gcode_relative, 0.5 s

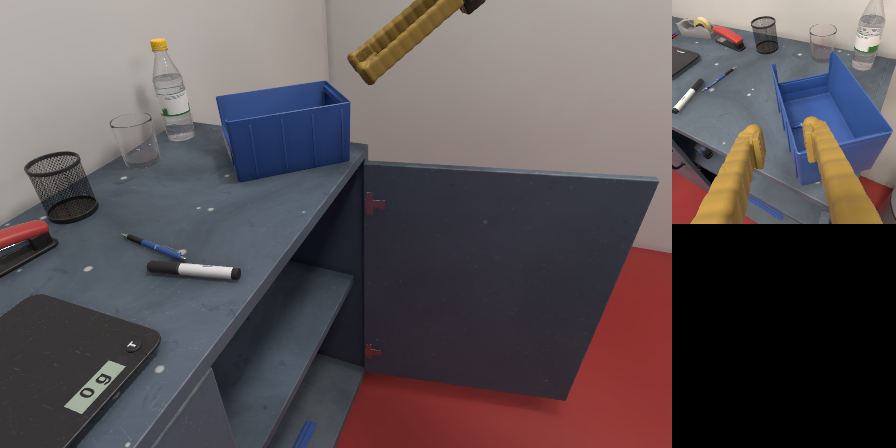R 914 -360 995, 69 44 -58, 56 -83 2, 45. Camera 659 410 1213, 32 -76 -57, -93 -37 -4

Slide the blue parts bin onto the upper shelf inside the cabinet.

G91 G1 X8.6 Y-17.4 Z-0.3 A-0.7 B-0.4 C4.1 S44.7
